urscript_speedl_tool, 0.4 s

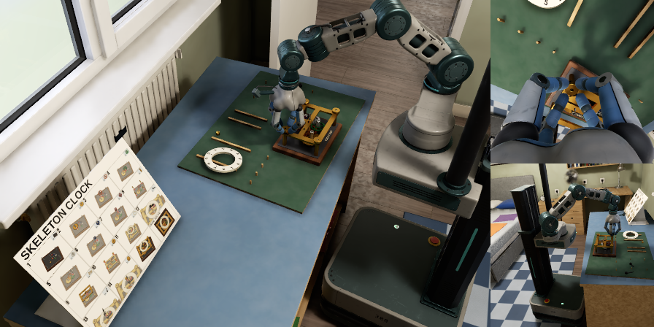R 127 1027 1234, 0 100 0, 66 0 75, 25, tips 0 -22 158, 21 0 157, 0 23 158, -23 0 158. Base. Camera 1139, 0 70 72, 100 0 0

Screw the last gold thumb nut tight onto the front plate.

speedl(in_tool([-0.001, 0.001, 0.000, 0.00, 0.00, -1.94]), a=5)
rq_move(204)
set_thumb([0.000, -0.003, 0.000])
set_index([0.000, 0.000, 0.002])
set_middle([0.000, 0.000, 0.000])
set_ring([0.000, 0.000, 0.001])
set_base([0.000, 0.000, 0.000])
